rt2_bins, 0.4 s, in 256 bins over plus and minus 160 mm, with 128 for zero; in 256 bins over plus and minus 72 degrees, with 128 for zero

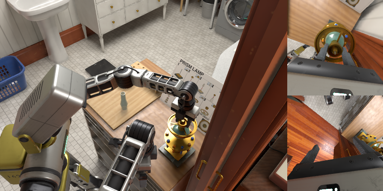R 389 -110 398, 0 0 -100, 0 100 0, 110. L 584 150 271, 2 1 -100, 78 -63 1, 44. Base. Camera 378 -453 1151, 3 66 -75, 100 -5 0

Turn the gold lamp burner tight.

0 128 128 128 128 128 128 0 128 127 128 128 128 40 174 128 128 128
